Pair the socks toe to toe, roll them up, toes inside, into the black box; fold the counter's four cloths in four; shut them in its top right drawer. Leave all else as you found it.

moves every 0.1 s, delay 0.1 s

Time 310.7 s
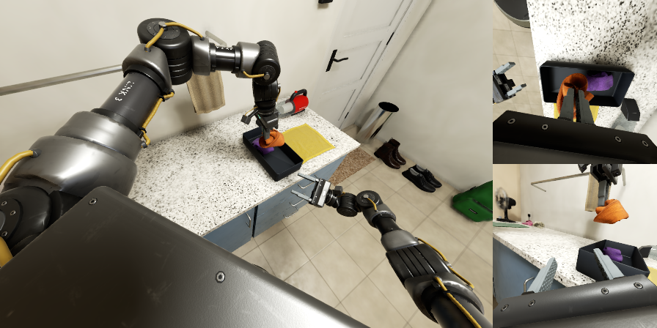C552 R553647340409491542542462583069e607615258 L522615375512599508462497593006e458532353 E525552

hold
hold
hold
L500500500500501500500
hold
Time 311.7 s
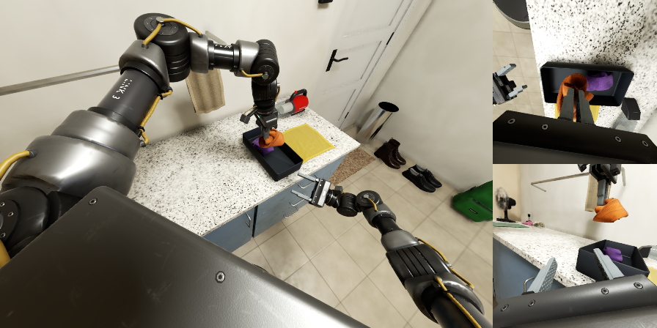C552 R553647340409491542542462583069e607615258 L522615375512599507463497593006e457530352 E525552

hold
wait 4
L496500499501504501500
L493500499503509502500
L491500499504511503500
L491499499504512503500
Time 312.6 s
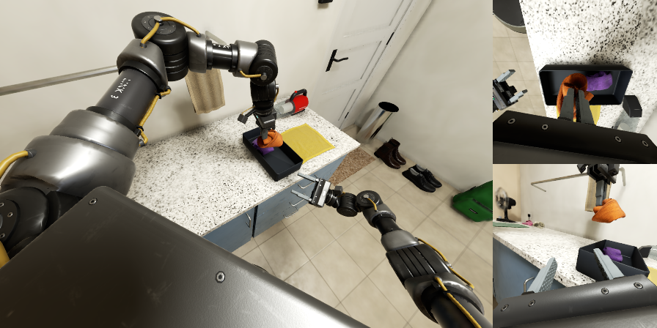C552 R553647340409491542542462583069e607615258 L520615375510599509471494596006e457529352 E525552

L492499499504512503500
L492500500505512503500
L491500499505512503500
L491500499504512503500
L490500499504513504500
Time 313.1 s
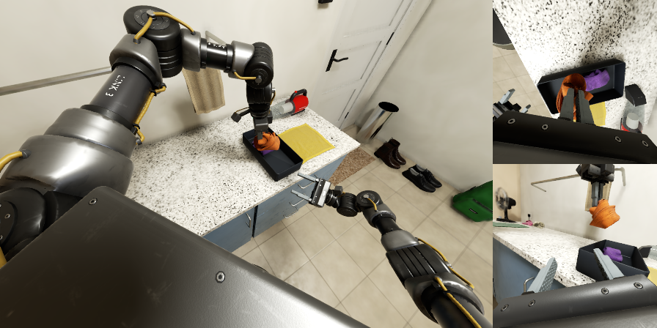C552 R553647340409491541542462583069e607615258 L515615374507598516495485599006e453527352 E525552

L490500499505514504500
L490499499506515504500
L490499499506515504500
L489500499505516504500
L489500499505516504500
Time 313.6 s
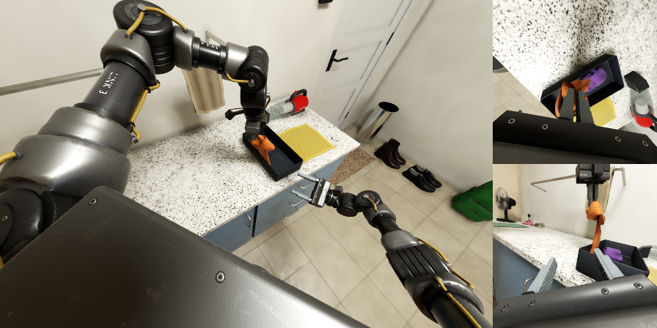C552 R553647340409491541542462583069e607615258 L510615374506597523521476595006e451525352 E525552

L488500499506516504500
L489499499506517504500e492492498
L489499498506518504500
L488500498506517505500
L488500499507517505500
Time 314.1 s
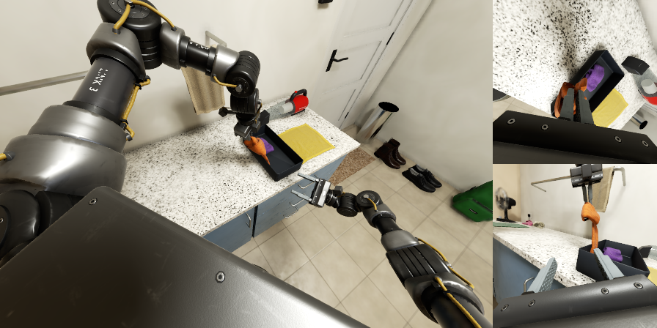C552 R553647340409491541542462583069e607615258 L503615373507594532554469579006e444522351 E525552

L488501500507517505500
L488502500509516507500
L487504501510515508500
L488504501511514509500
L489504501511513509500
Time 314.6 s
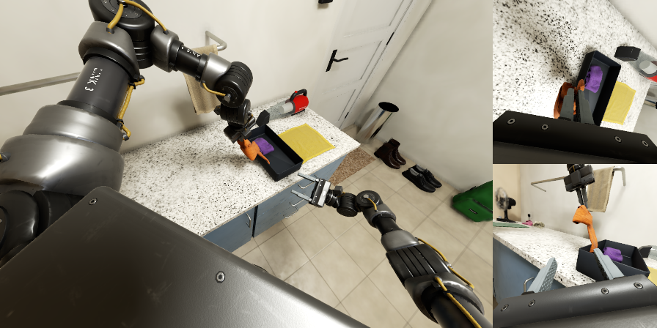C552 R553647340409491541542462583069e607615258 L497616373507590544575467557006e442522351 E525552

L489504501510513509500
L489504501510514508500
L489504501510514508500
L489504501510513508500
L490504501509512508500e505502501
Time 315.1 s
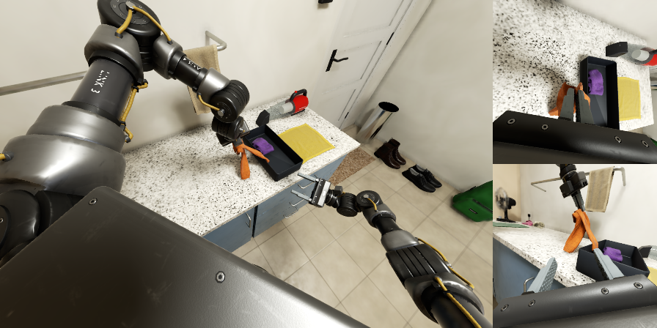C552 R553647340409491542542462583069e607615258 L492618374506581559591472530006e443524352 E525552

L491503501509512507500
L491503501509511507500
L491503500509511507500
L491503500508511507500
L492503500508510506500
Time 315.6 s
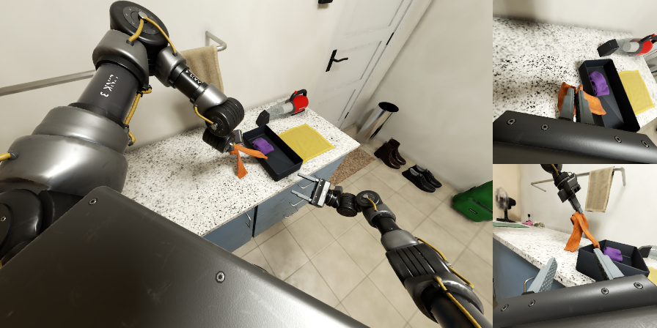C552 R553647340409491542542462583069e607615258 L487620374509571569598482505006e445526352 E525552

L492503501507509506500
L493502501507510506500
L493503500507510506500
L493503500507509505500
L494502500507508505500
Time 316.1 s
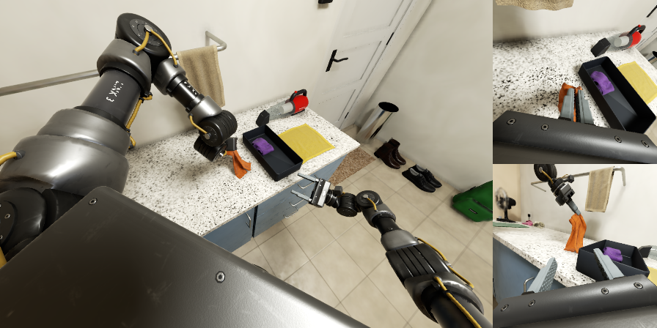C552 R553647340409491542542462583069e607615258 L483622374515563576599493486006e444531353 E525552

L494502500506508505500
L497501500504505503500
hold
hold
hold
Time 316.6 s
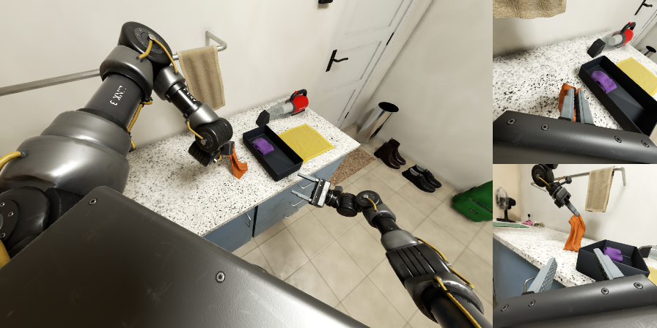C552 R553647340409491542542462583069e607615258 L481622374519559579597500477006e443534354 E525552

hold
hold
hold
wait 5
R500496500e500498499 L500496500
R500490500e500491499 L500490500e500488500
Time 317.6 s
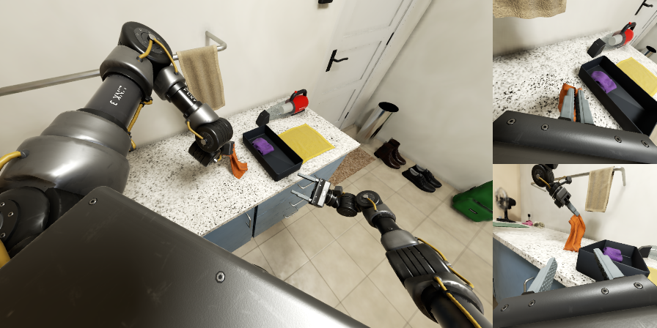C552 R553647340409491542542462583069e607615258 L481622374519559579597500477006e443534354 E525552

R500482499e500483499 L500482499e500480500
R500476499e500480498 L500475499e500476500
R500472499e501481496 L500472499e500473499
R500476499e501481497 L500476499e501476499
R500479500e500479500 L500479500e501479500
